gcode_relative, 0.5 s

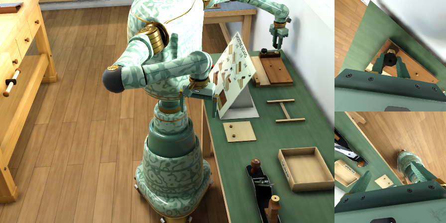R 329 -380 298, -1 0 -100, -99 -15 1, 110. L 377 650 98, 0 0 -100, 81 -59 0, 32. Base. Camera 796 -1442 1157, -40 70 -59, 88 46 -4

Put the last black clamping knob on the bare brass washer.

T2 G91 G1 X1.4 Y-0.3 Z-2.5 A-0.2 B0.1 C0.0 S0.0
